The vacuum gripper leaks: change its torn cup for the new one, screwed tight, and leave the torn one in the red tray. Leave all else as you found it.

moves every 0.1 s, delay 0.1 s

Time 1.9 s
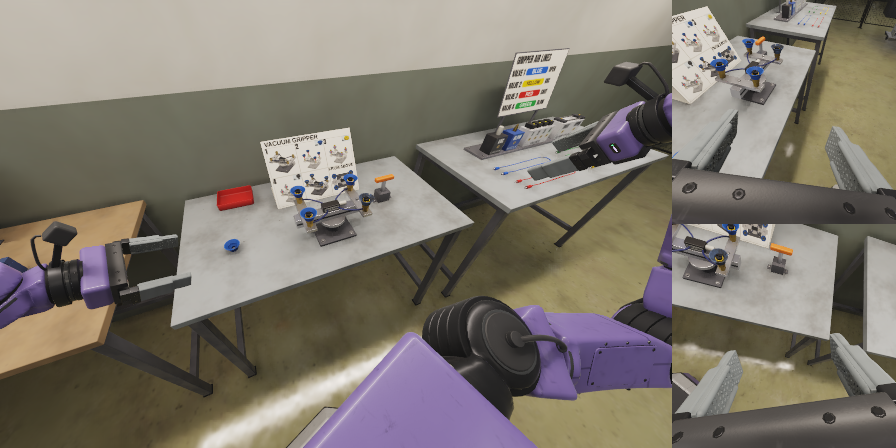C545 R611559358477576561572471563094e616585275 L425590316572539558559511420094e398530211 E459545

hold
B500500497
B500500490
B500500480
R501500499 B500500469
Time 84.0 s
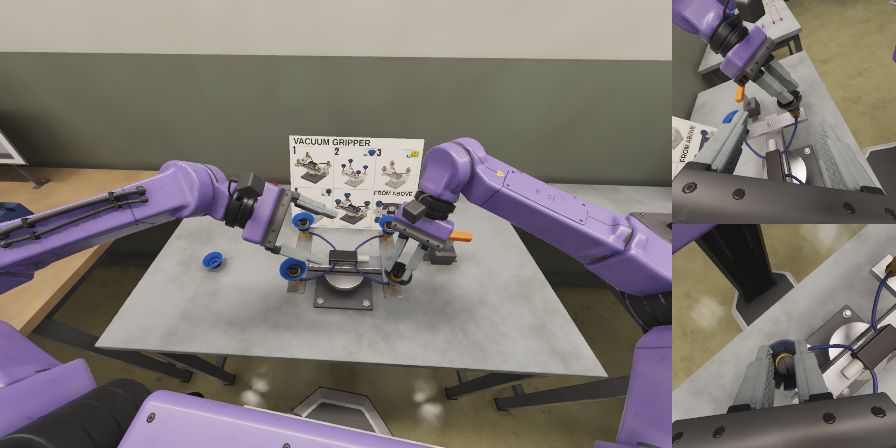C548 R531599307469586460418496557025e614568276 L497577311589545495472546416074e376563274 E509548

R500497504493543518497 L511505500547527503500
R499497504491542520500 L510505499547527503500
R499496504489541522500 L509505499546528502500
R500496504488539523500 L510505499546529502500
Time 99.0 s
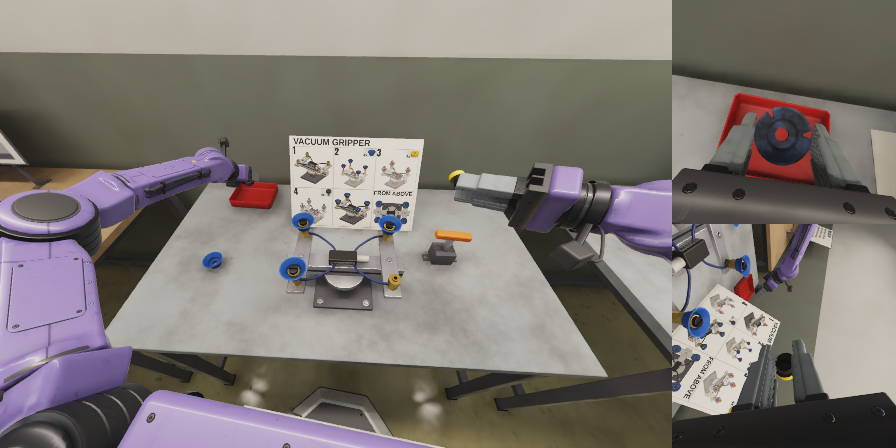C548 R551558324418520553467407483020e635573225 L419625419504571570600500494057e400561302 E509548

hold
L500502499
hold
hold
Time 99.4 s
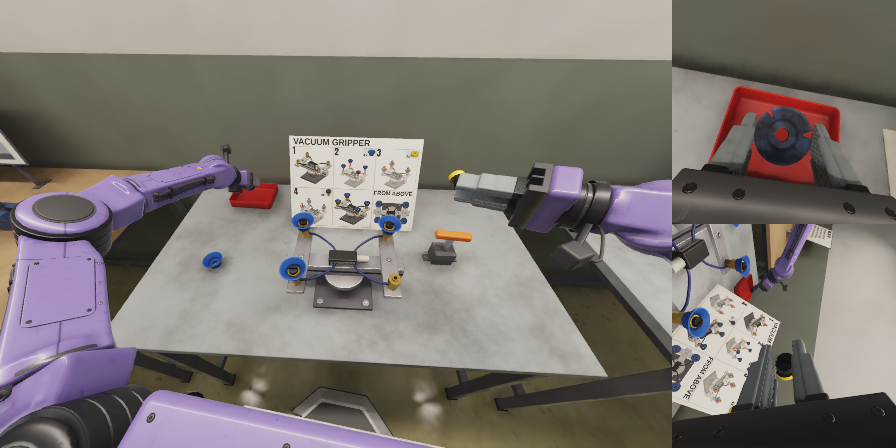C548 R551558324417520553467407483020e635573225 L419630420503571570600500495057e401563303 E509548

L500512499e499508501
L500525498
L500535498
L500536498
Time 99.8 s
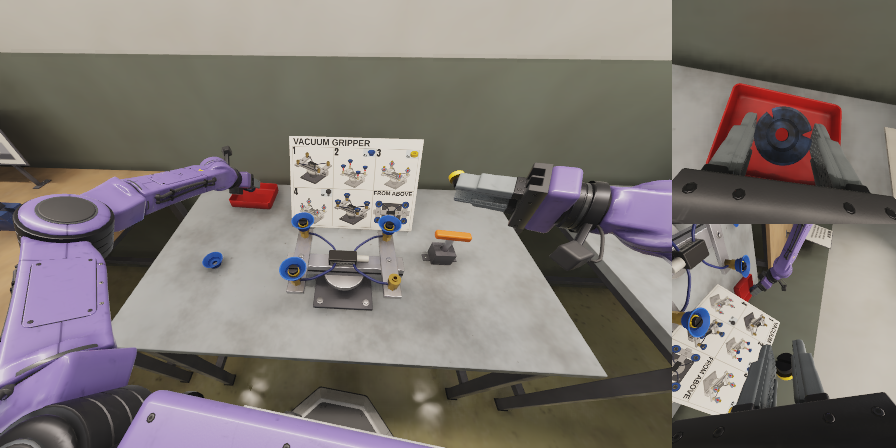C548 R551558324417520553467407483020e635573225 L419632419503571570600500495057e401564304 E509548

L501527499
L501515499500500500519
hold
hold
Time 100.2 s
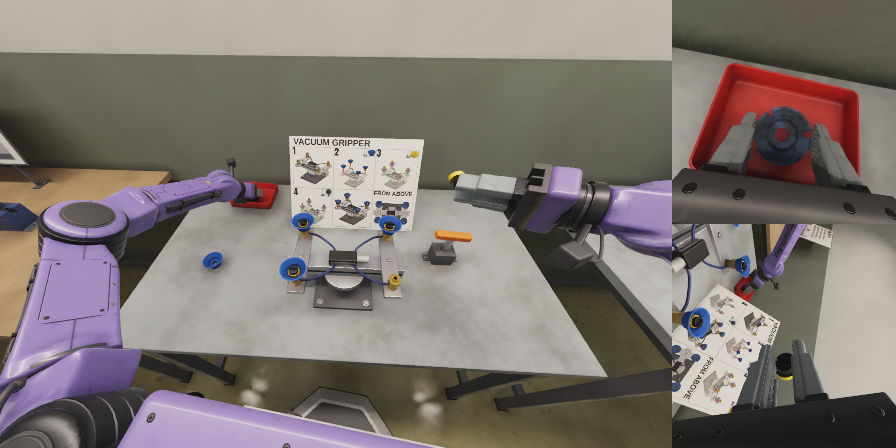C548 R551558324418520553467407483020e635573225 L419642419503571570600500495057e402568305 E509548

hold
hold
hold
L500485500
L499470498
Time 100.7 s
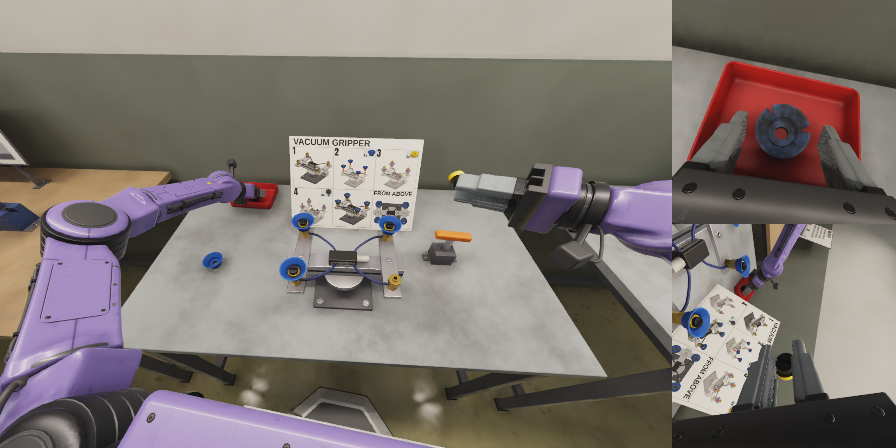C548 R551558324417520553467407483020e635573225 L419642419503571570600500495076e402568305 E509548

L497458487499500500500
L495458471497500500500
L492467451495500500500e459478461
L489479436494500500500
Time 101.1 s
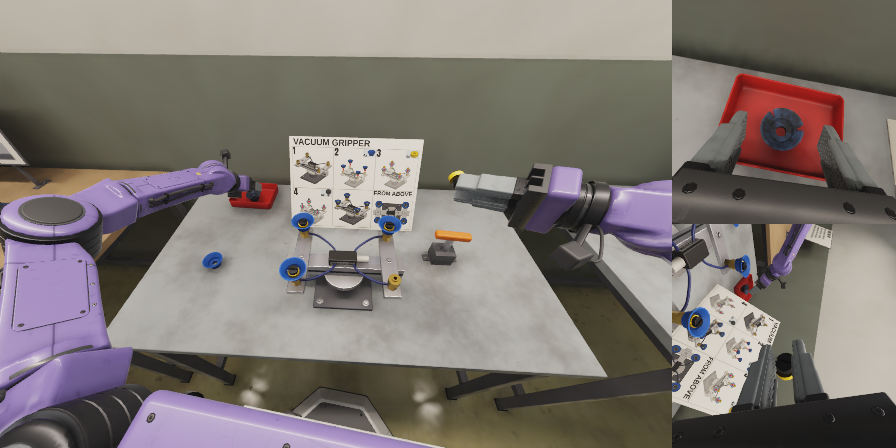C548 R551558324417520553467407483020e635573225 L418631414503572569600500495076e398562301 E509548

L487489425493500500500
L487495420492500500500
L488499418492500500500
L489502418491500500500
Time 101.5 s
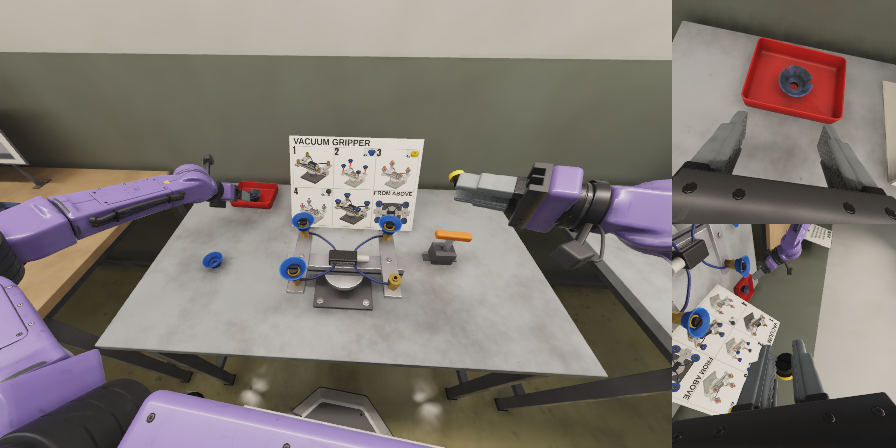C548 R551558324417520553467407483020e635573225 L414626392503577564600500496076e383559285 E509548

L489506418491501500500
L489509419491501500500e474571429
L489512419491501500500
L488513421492500500500
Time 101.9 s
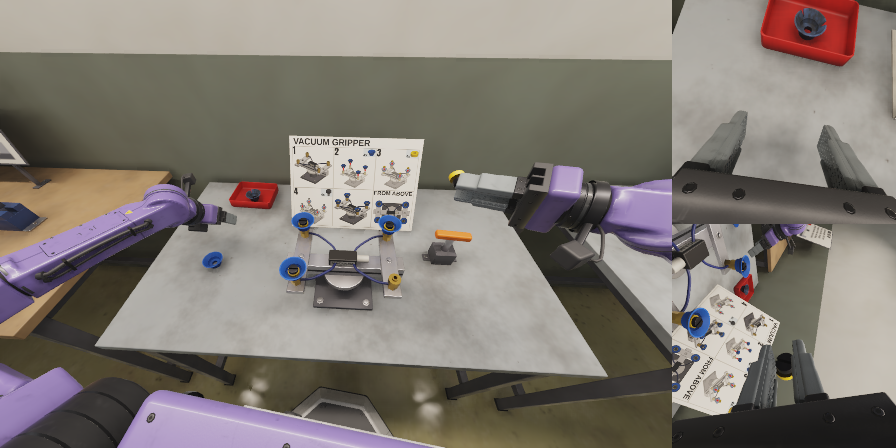C548 R551558324417520553467407483020e635573225 L410628367503582558600500495076e371573263 E509548

L488512428492500501500
L489511439493499501500
L492507459
hold
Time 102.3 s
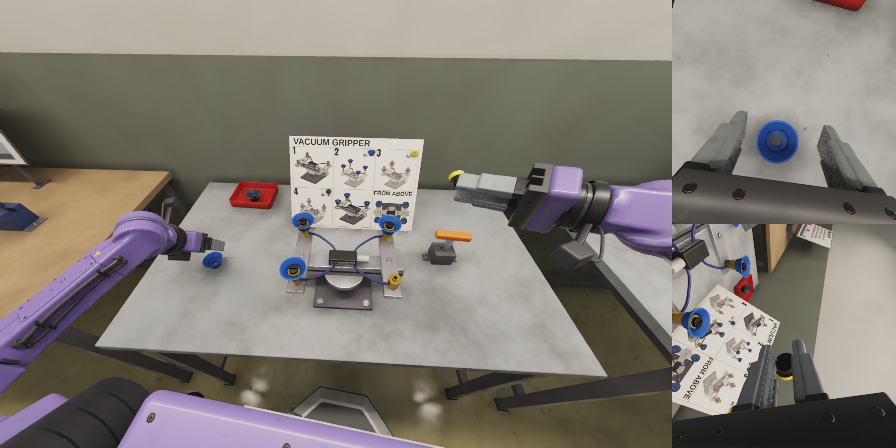C548 R551558324417520553467407483020e635573225 L407631345503586552600500495076e371594243 E509548

hold
hold
L500501499
hold
hold
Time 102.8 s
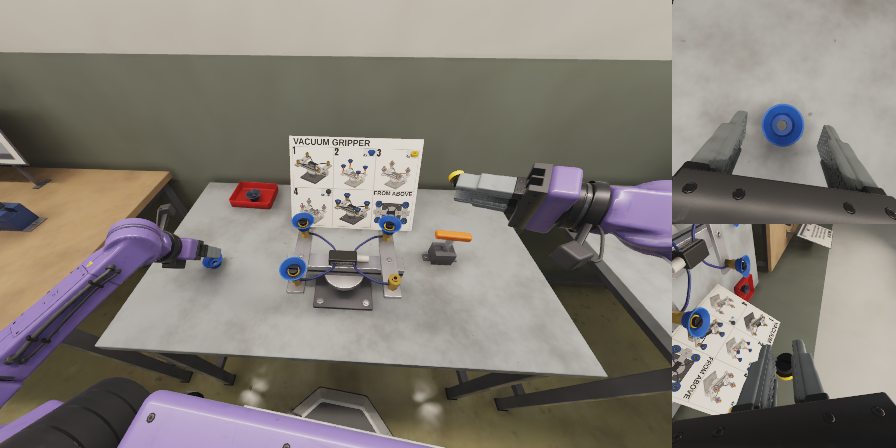C548 R551558324417520553467407483020e635573225 L406632341502587550600500495076e372597238 E509548

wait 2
L501510502500501500496
L502519504
L502527506500501500496
L501529507
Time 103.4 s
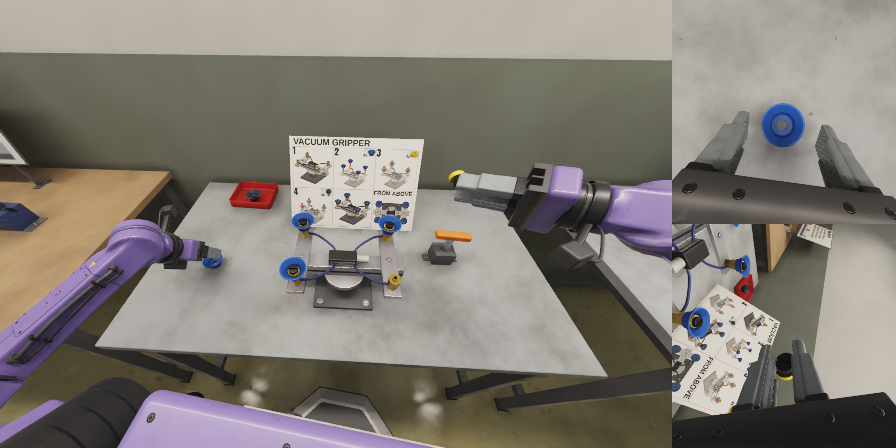C548 R551558324417520553467407483020e635573225 L406633342502587550600500495072e372597238 E509548

L501527506e500501504
L501524505e500502504
L500516504
L500509502
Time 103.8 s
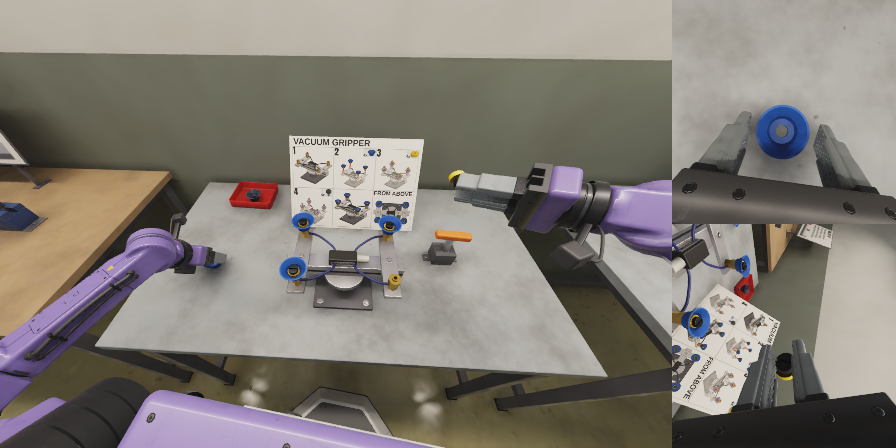C548 R551558324418520553467407483020e635573225 L407642344503587550600500494068e372597240 E509548

L500503501500500500503
L500501500500500500496
hold
L500500500500500500496
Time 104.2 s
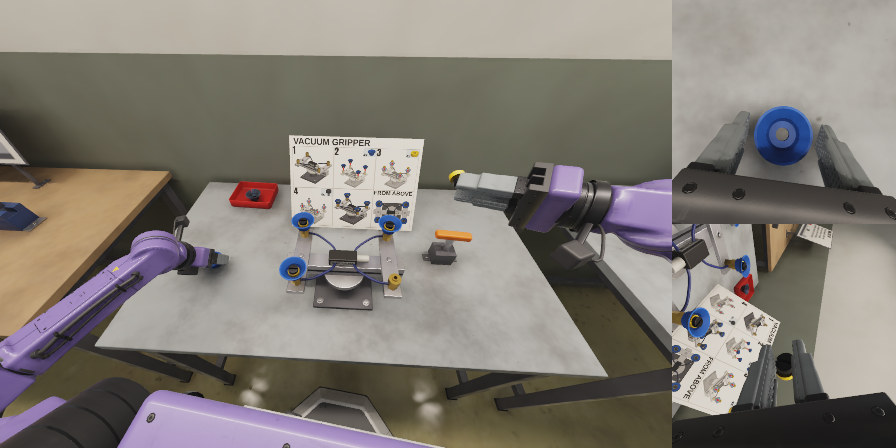C548 R551558324418520553467407483020e635573225 L407645344503587550600500494071e372597240 E509548

L500500500500500500496
L500500500500500500496
L500499500500500500496
L500499500500500500496
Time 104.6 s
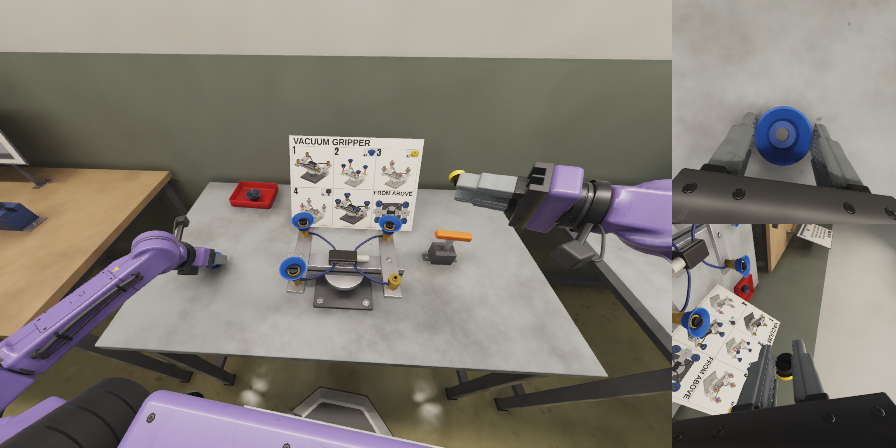C548 R551558324417520553467407483020e635573225 L407645345503587550600500494058e372597240 E509548

hold
L500498500500500500496
L500487500
L501474500
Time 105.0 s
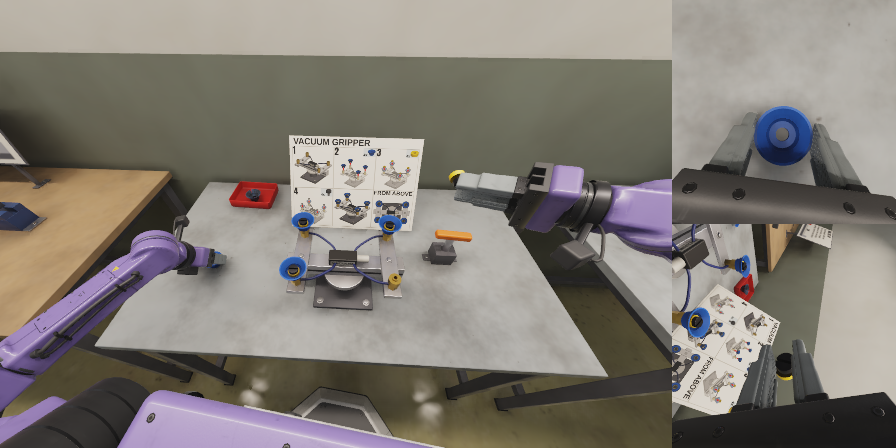C548 R551558324417520553467407483020e635573225 L407644345503587550600500494057e372596240 E509548

L506461499
L512454498
L517455498
L519461498500500500500
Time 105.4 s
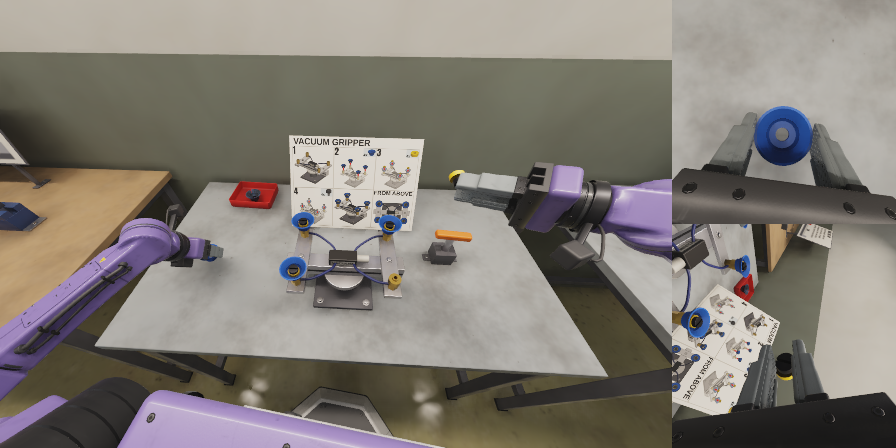C548 R551558324417520553467407483020e635573225 L408635344503587550600500495057e371595241 E509548

L514474499
L508486499
hold
hold
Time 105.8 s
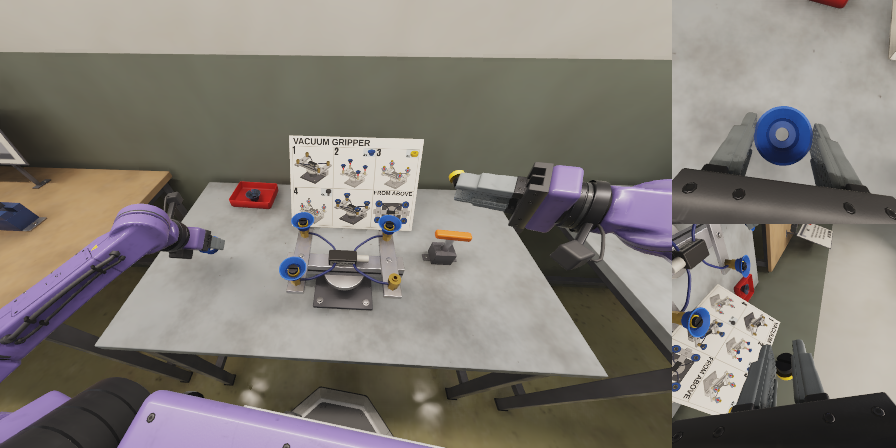C548 R551558324417520553467407483020e635573225 L413625344503587550600500495057e370591245 E509548

hold
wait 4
L504484501501501500500
L510468502503503500500
L526453505507509501500
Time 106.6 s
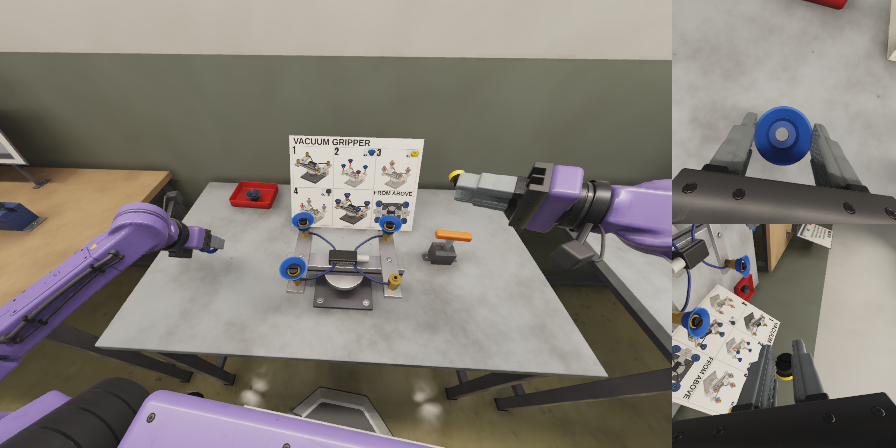C548 R551558324417520553467407483020e635573225 L414623344503586550600500494057e370591245 E509548

L543446508512514503500
L557444511517519504500
L564444513519521505500
L566444513521521506500
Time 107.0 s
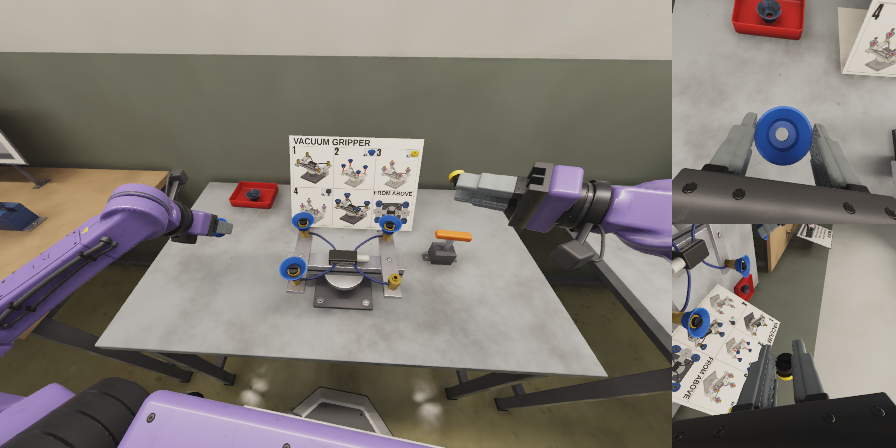C548 R551558324418520553467407483020e635573225 L426607347508580560598505480057e369586251 E509548

L568444512522521506500
L568444512523521507500
L569444511523520508500
L570446510524519509500
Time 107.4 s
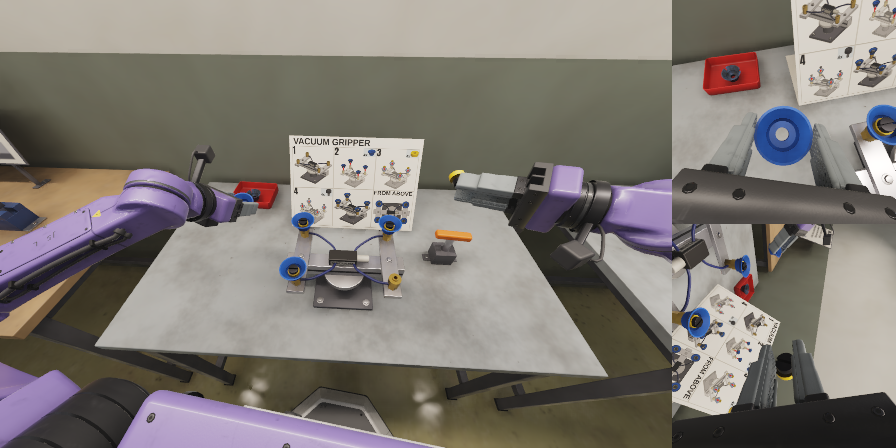C548 R551558324418520553467407483020e635573225 L447589351517566574591519462057e370573261 E509548

L572448509526519510500
L575452506528519511500
L577455503530519512500
L580461499532518513500
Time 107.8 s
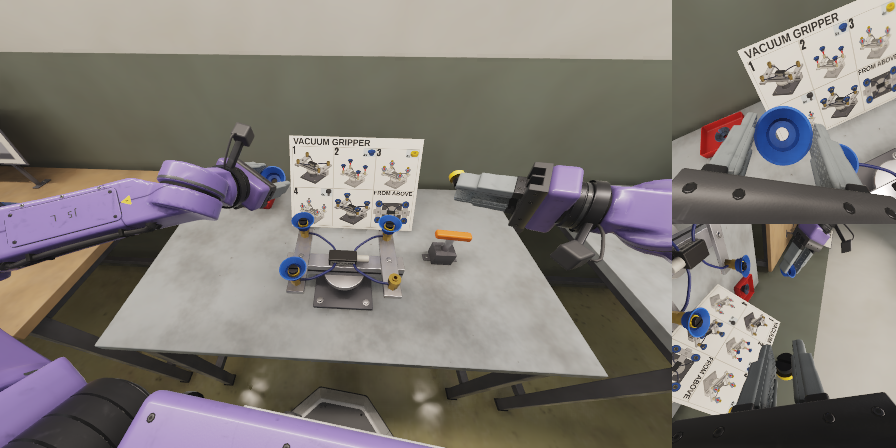C548 R551558324418520553467407483020e635573225 L469574354526547585579540453057e376556272 E509548

L582466496533516514500
L584473492535515515500
L585479488537513516500
L585486484539511517500e578471545
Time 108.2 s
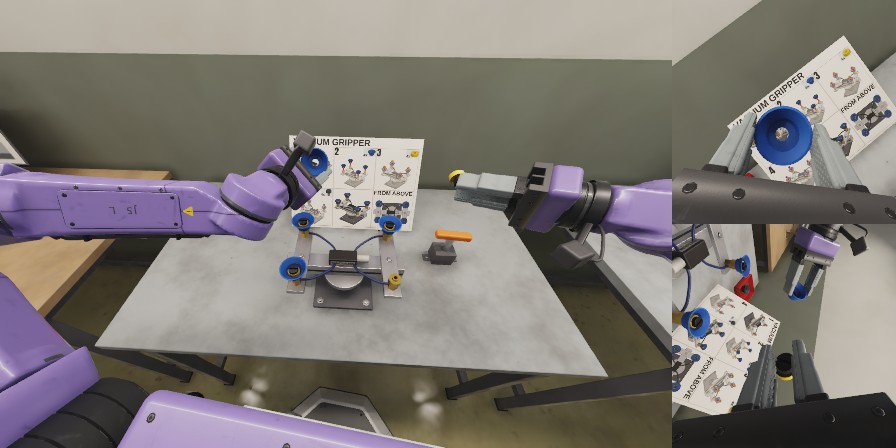C548 R551558324418520553467407483020e635573225 L493563353535521591563567460057e391540284 E509548

L585492480540509517500e587481545
L585495478541506516500e594490542
L584496476540504516500e598498535
L581494476535502513500e593504525
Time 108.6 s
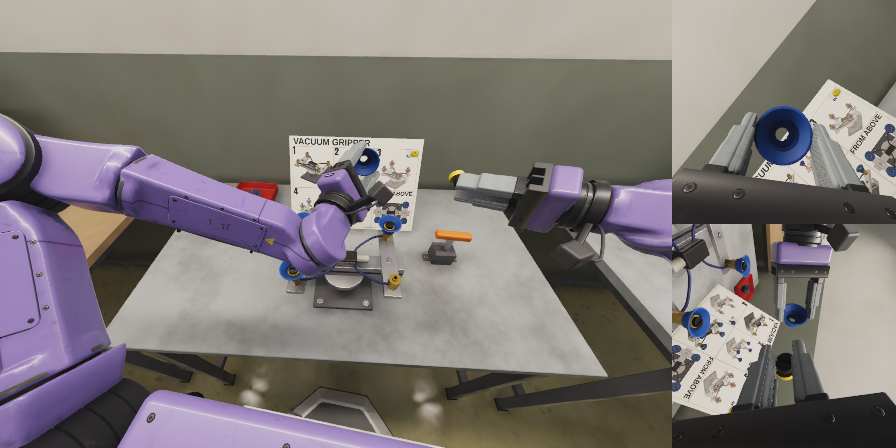C548 R551558324418520553467407483020e635573225 L516561349541494591547587484057e416532297 E509548

L576492478528501510500e584506514
L568488482518501506500e570506505
L559486485e556503499
L547486484e542502496
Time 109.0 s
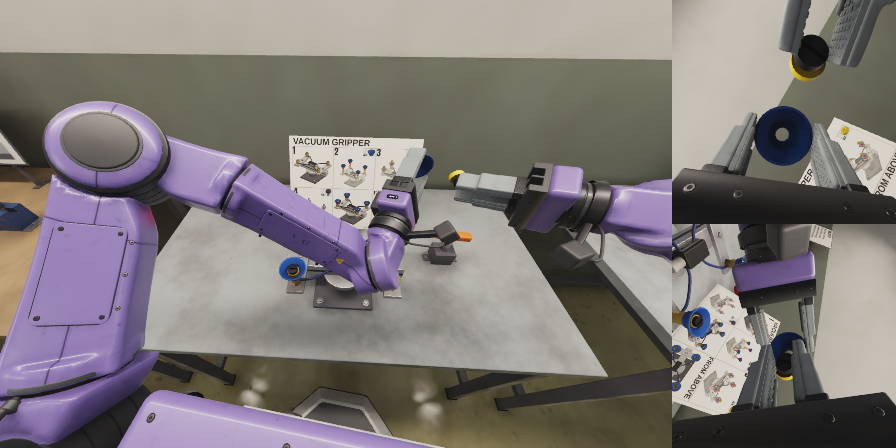C548 R551558324418520553467407483020e635573225 L543558342545469584535592515057e443533304 E509548

L535490483e531502496
L521494486
L510498491
hold
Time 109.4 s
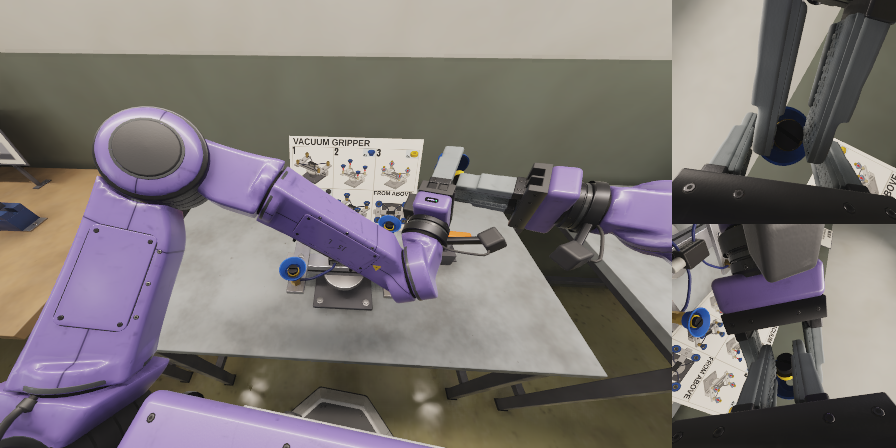C548 R551558324417520553467407483020e635573225 L553555337546468583535592516057e454534303 E509548

L500500499
hold
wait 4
L499500495501499500500
L499501489
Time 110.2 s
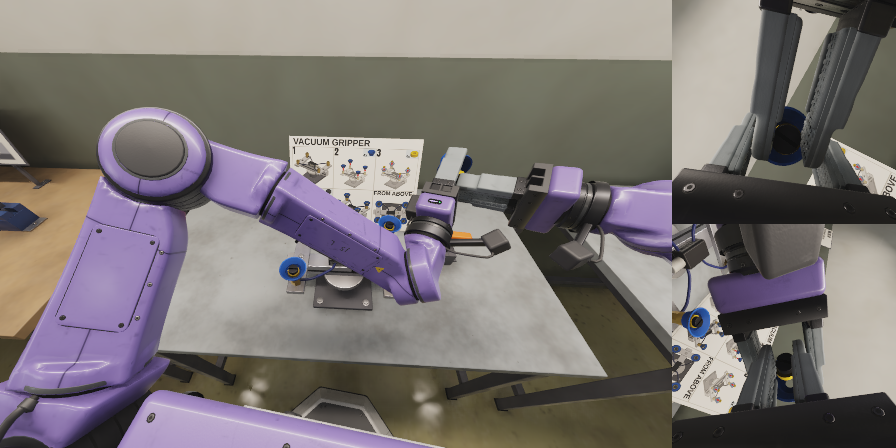C548 R551558324417520553467407483020e635573225 L554555336546468583535592516057e455534302 E509548

L499502485
L500502485
L500502486
L500502487
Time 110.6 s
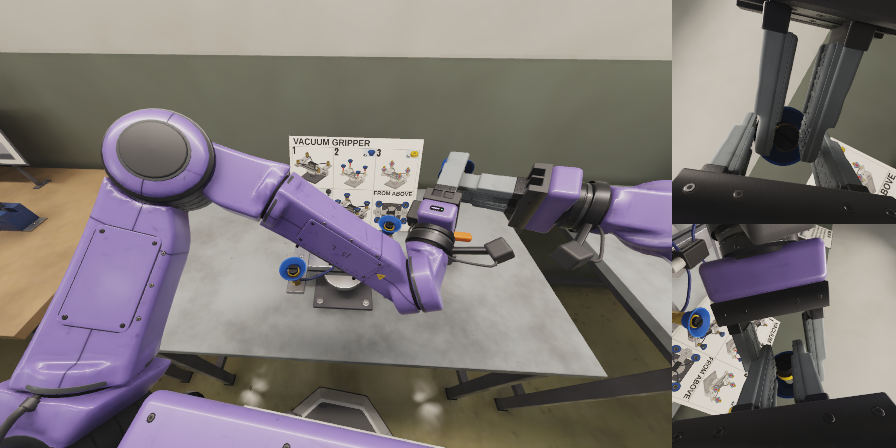C548 R551558324417520553467407483020e635573225 L554556333545468583534592517057e456534303 E509548

L500502487
L500502488e503505502
L500501491
hold
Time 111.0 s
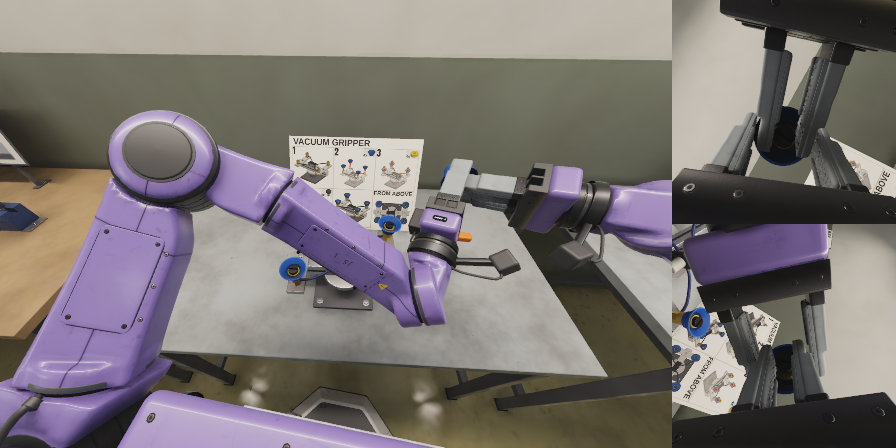C548 R551558324417520553467407483020e635573225 L554556329545468583534592517057e457535302 E509548

hold
hold
R498502498495501501500 L498503498495501501500
R496504497490501502500 L496506497490502502500
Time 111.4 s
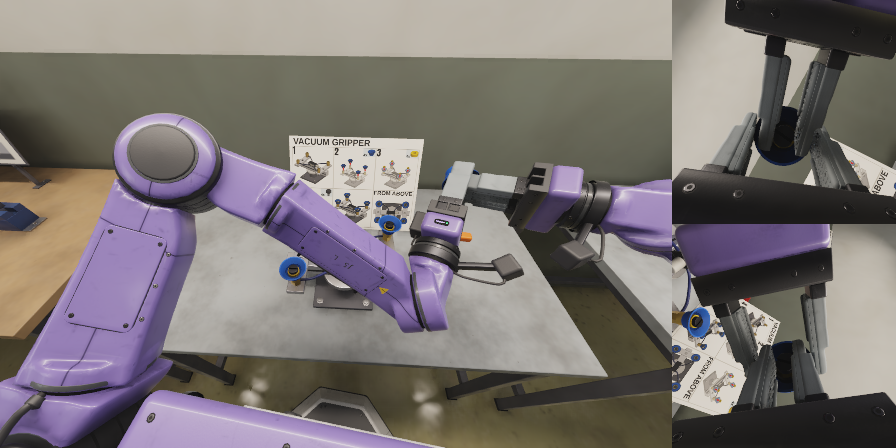C548 R551558324418520553467407483020e635573225 L554556328545468583534592517057e458535303 E509548

R493507495484502503500 L493510495484503503500
R491509493480503504500 L492512494480504504500e480495501
R490510493477504504500 L491514493477504505500e476496502
R490511492476505504500 L491514492476504505500e475497503
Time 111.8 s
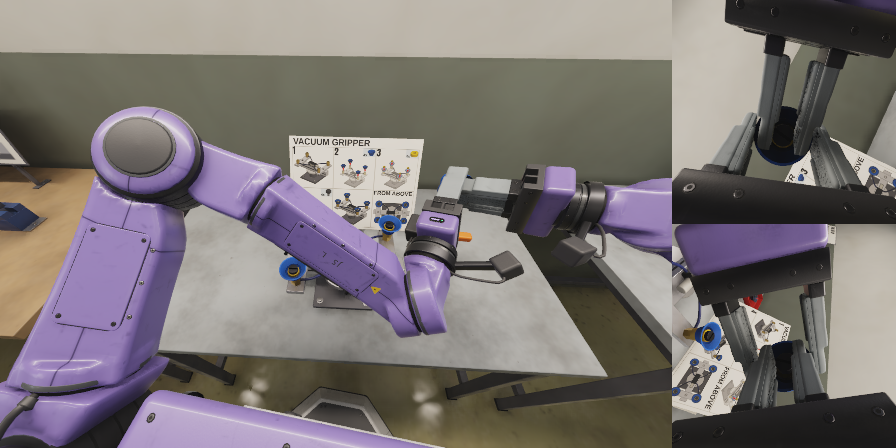C548 R549560323418525551469405496020e635573226 L552559327548480585532595504057e454534303 E509548

R490511492475505504500 L490515491475504505500e474498502
R489511492475505504500 L490515491475504505500e474499502
R489511492475504505500 L490515491475504505500e474501502
R489512492475504505500 L490515491475505505500
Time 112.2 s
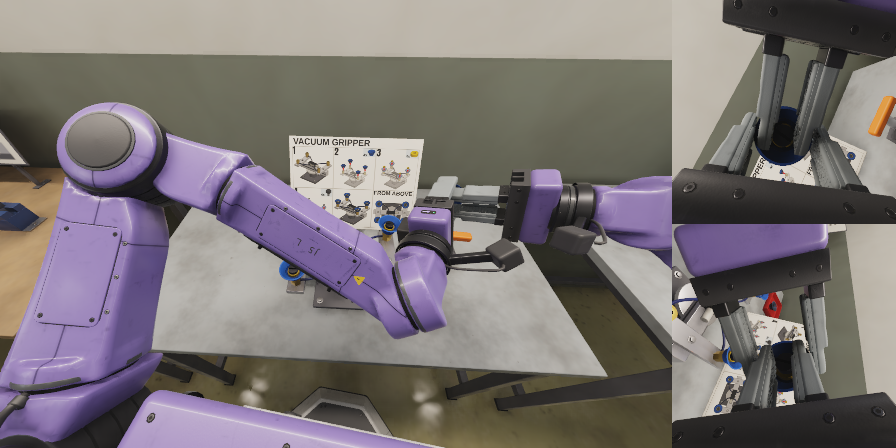C548 R546563320419534548474406523020e635573229 L550564324552505585527594478057e446533304 E509548

R490512492475504505500 L490515491475505505500
R490512492475504505500 L490515491475505504500
R490512493475504504500 L490516490475504505500e477507504
R489513493475505504500e498498511 L490516490474504505500
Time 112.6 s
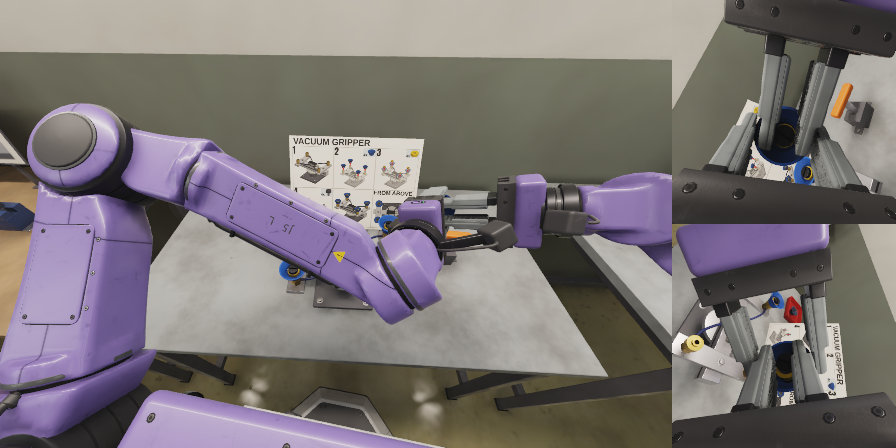C548 R543567318419542541481415548020e635573232 L546568321555530578520586452057e438534304 E509548

R490513493475505504500 L490517490474504505500
R490514493475505505500 L490517491475505505500
R490515493475504505500 L490518490475505504500
R490515493476504505500 L490518490475505504500e483516505
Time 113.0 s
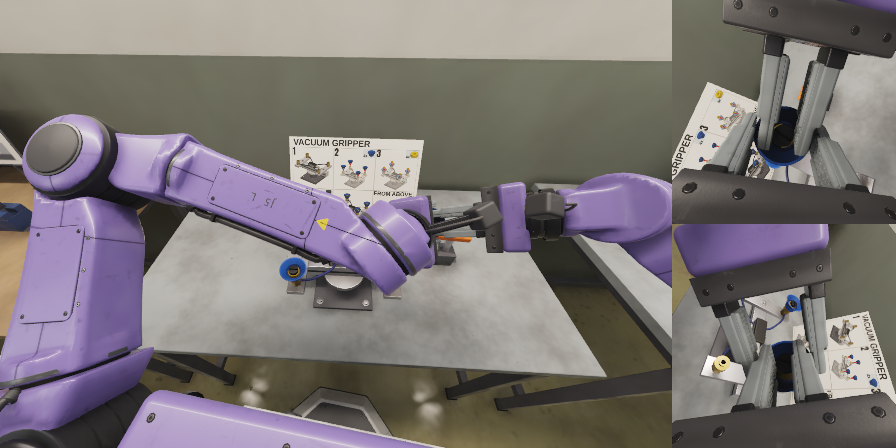C548 R540572315419549532488433573020e634574236 L543575318556555562513568428057e432537306 E509548

R490517493475504505500 L490518490475504505500e485518506
R490518493475505505500 L489520490475504505500
R490520493475504505500 L490521489475505505500
R490522493475504504500 L490523489474505505500
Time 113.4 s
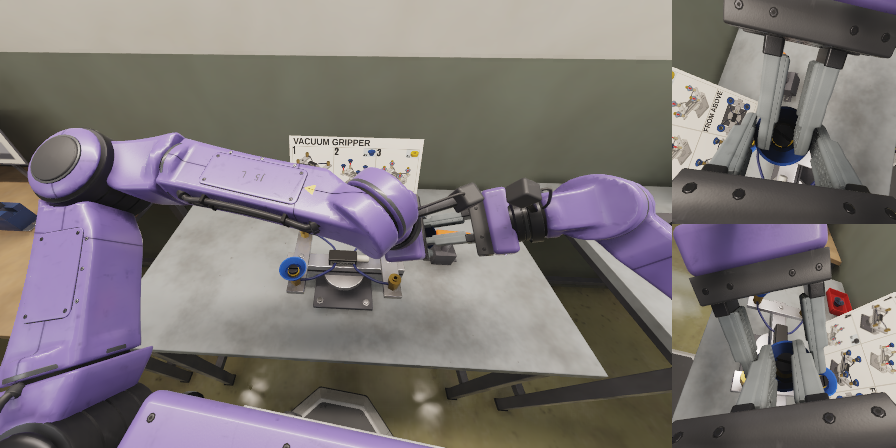C548 R537577313417551522495454589020e634574239 L540580315556572542506546412057e427541307 E509548

R490524493476504504500 L490525489474505505500
R490526493475505504500 L490526490475504505500
R490528493476505505500 L489529490475504504500
R491530493477504505500 L490531490477504504500
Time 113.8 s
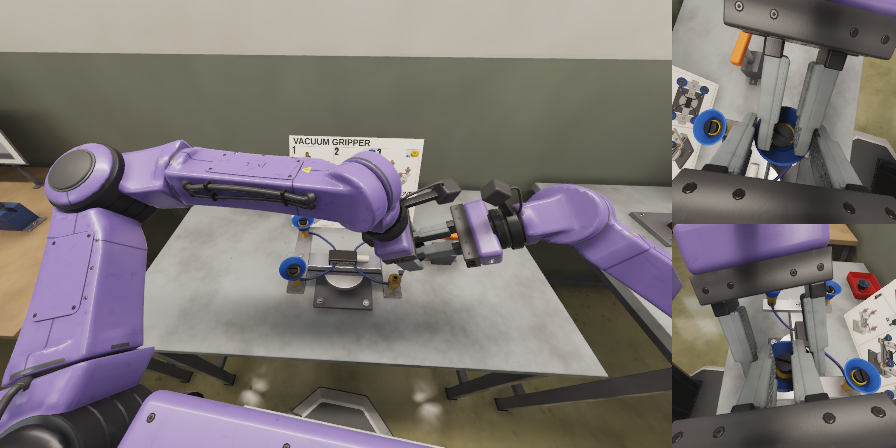C548 R534583311416552513500476597020e633576242 L537587312553582521500524403057e424547309 E509548

R493531494482503504500 L492532492482503503500e496527508
R495530496488502502500 L495530495488502503500
R497527498493501501500 L497527497493501502500
R499522499 L499522498497501501500
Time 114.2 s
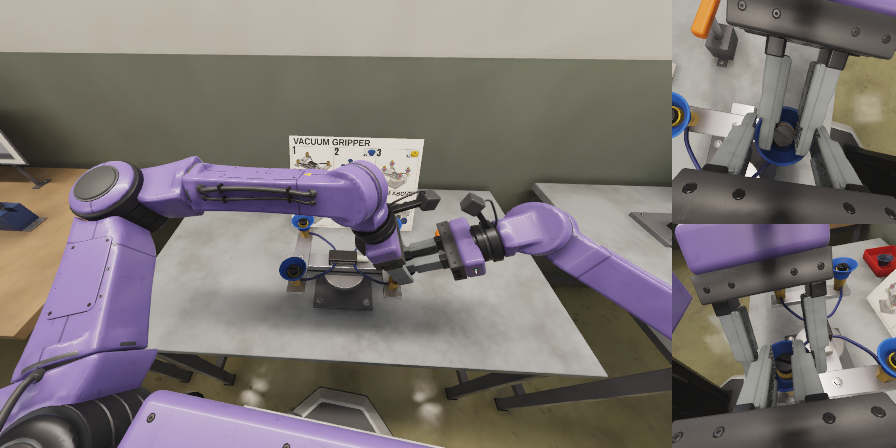C548 R531594309414550505505498600020e633578243 L534598309550586500496502400057e423555311 E509548

R500514499 L499515499
hold
hold
hold
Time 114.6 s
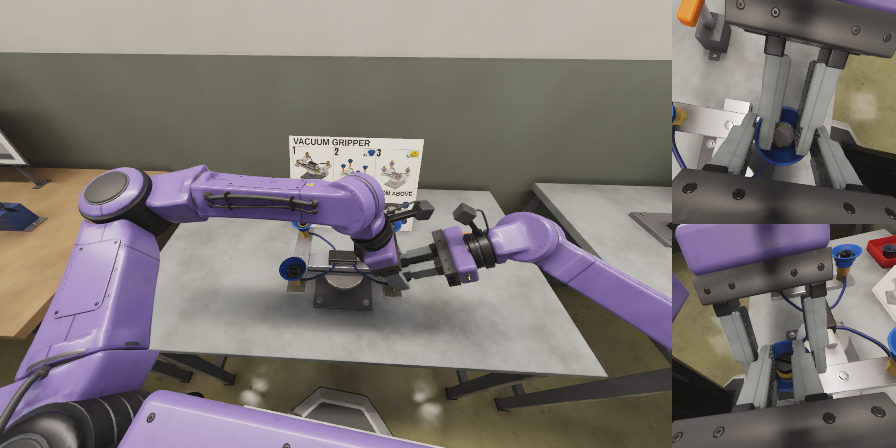C548 R531598309414550504505500600020e633580243 L534602309550587498496500400057e423558312 E509548

R500500500
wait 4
R499501500501501500500 L500500500
R499503500 L501502500
R499505500 L501503500
R500506500 L500505499
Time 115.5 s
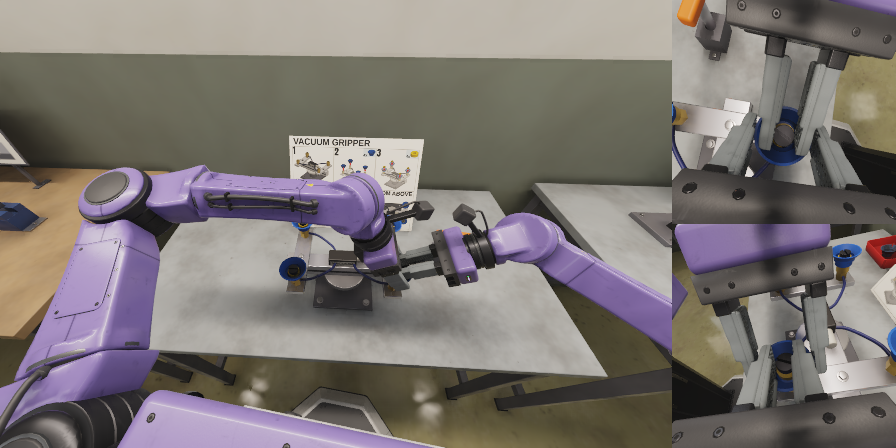C548 R531599309414550505506500600020e633580243 L534603309550587498496500400057e423558312 E509548

R500506500 L500506499
R500506500 L499506499
L499505500
hold
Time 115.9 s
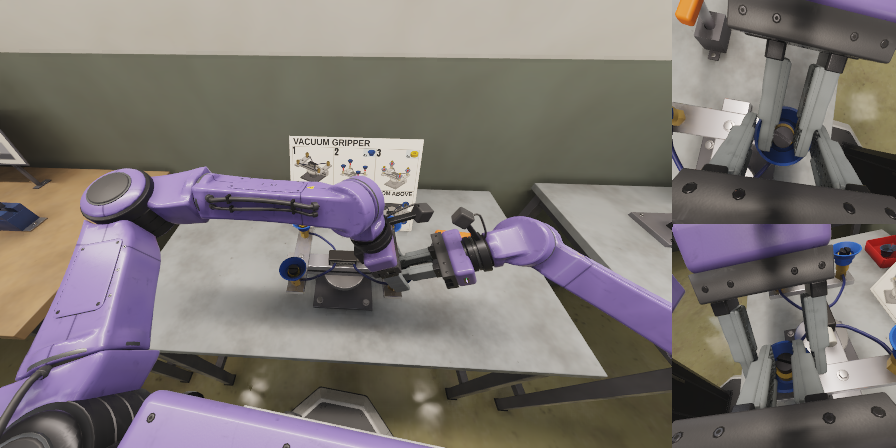C548 R531600309413550506506499600020e633580243 L534604309550586498496500400057e423559313 E509548

hold
R500502500 L499503500
R500500501 L499501500
R500499501
R499499502 L499501501
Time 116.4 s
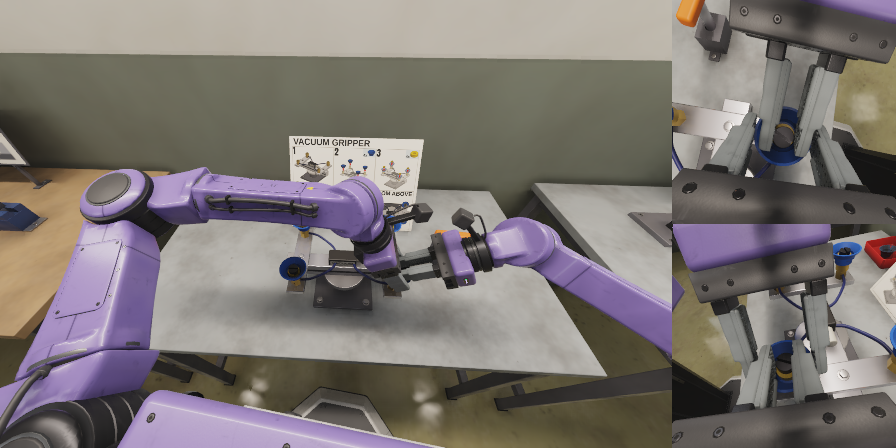C548 R531600309413550506506499600020e633580243 L534604309551586498496501400057e423559313 E509548

L498501501
R499499501
R499499500 L499500499
R499500498 L499500498
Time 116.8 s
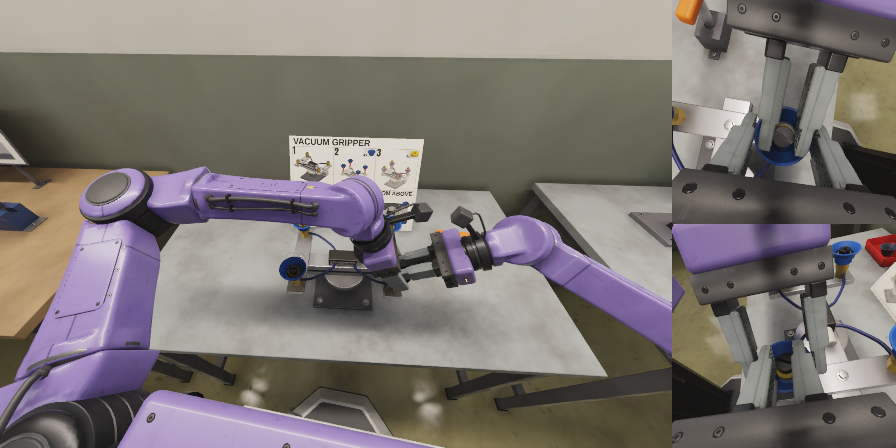C548 R531600310414550506506499600020e633580243 L534604309550587498496500400057e423559312 E509548

hold
R500500498 L500500498
R501500498 L501500498
hold
